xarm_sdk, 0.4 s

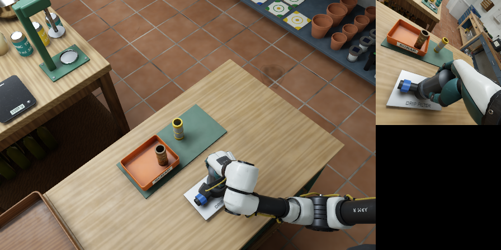R 449 -383 991, 1 1 -100, 45 -89 0, 46, tips 17 18 124, 22 78 125, 4 79 125, -12 73 122, -28 75 109. Base. Camera 472 69 2012, 6 -53 -84, -100 -3 -5
arm.set_servo_cartesian([448.7, -383.4, 990.8, -180.0, -0.8, 26.5])
arm.set_gripper_position(410)
arm.move_thumb(17.4, 17.7, 124.4)
arm.move_index(22.1, 78.5, 125.3)
arm.move_middle(4.2, 79.4, 125.5)
arm.move_ring(-12.4, 72.6, 121.8)
arm.move_little(-27.8, 75.0, 108.9)
base.move(0.0, 0.0, 0.0)

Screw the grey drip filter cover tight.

arm.set_servo_cartesian([447.2, -384.6, 989.9, -179.8, 0.0, 12.8])
arm.set_gripper_position(437)
arm.move_thumb(17.4, 15.4, 124.4)
arm.move_index(21.7, 80.9, 125.4)
arm.move_middle(4.1, 81.7, 125.5)
arm.move_ring(-12.4, 75.6, 121.8)
arm.move_little(-27.8, 78.0, 108.9)
base.move(-0.1, 0.1, 0.0)
